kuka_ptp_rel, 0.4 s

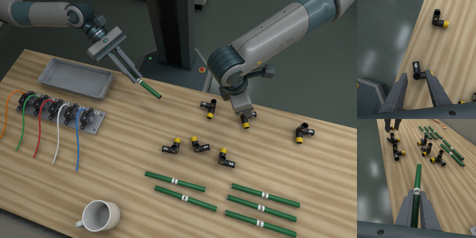R joints 62 30 -88 129 -147 52 40, 490 96 88, 32 72 -62, 91 -41 0, 15. L joints 99 63 -116 110 81 -93 -17, 497 488 84, -17 34 -93, 90 44 0, 42. Torso joints 744. Camera 858 419 737, -36 -18 -91, -31 95 -7

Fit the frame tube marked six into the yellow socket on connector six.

R: PTP_REL {A1 -0.03, A2 0.04, A3 0.02, A4 0.06, A5 0.00, A6 0.02, A7 -0.02}
R: GRIP(0.0)
L: PTP_REL {A1 -0.72, A2 -0.12, A3 -0.18, A4 -0.23, A5 -0.49, A6 0.68, A7 0.13}
